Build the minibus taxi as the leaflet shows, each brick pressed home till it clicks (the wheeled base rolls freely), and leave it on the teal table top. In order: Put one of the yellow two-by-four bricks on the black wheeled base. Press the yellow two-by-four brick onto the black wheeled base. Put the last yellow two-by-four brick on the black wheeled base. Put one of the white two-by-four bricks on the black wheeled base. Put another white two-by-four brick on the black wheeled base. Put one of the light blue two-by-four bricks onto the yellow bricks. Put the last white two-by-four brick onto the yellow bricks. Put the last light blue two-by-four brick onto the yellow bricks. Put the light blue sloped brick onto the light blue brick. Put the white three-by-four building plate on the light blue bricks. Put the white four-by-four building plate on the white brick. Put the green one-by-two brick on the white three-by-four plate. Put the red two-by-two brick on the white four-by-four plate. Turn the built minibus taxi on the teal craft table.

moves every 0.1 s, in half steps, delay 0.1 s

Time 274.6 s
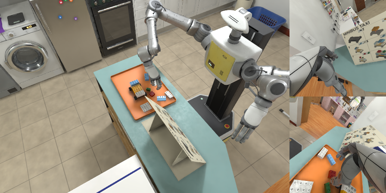C553 R513745461499600500551500414070t512508634i526594635m507594635r490544571e509662561 L601699350500600500561500579104t509510633i525388635m506387635r489387631e707654381

R593536469e501476440
R569556479e496488440
R536558491498498499500e493504454
R511546500e492512473
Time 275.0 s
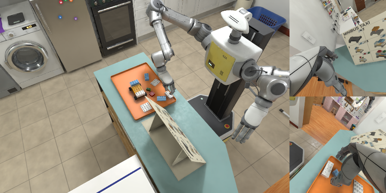C553 R531753455500600501552501415070t512508634i526594635m507594635r490544571e509658549 L601699350500600500561500579104t509510633i525388635m506387635r489387631e707654381

R500524504e494512489
Re497506497
R499498502500500500500
hold
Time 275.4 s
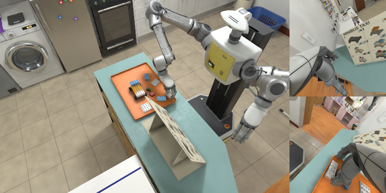C553 R531758455500600500553500415070t512508634i526594635m507594635r490544571e509659548 L601699350500600500561500579104t509510633i525388635m506387635r489387631e707654381

hold
R501512503t501504500i500497500m500497500
R501522503t501506500i500494500m500494500
R501522503m500495500
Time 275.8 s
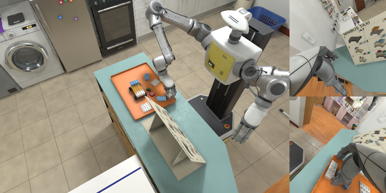C553 R531760455500600500553500415066t512510634i526592635m507592635r490544571e508660547 L601699350500600500561500579104t509510633i525388635m506387635r489387631e707654381

R501516503t501505500i500495500m500495500
R501508503t501504500i500495500m500495500
Rt501504500m500495500
Rt500501500i500499500m500499500
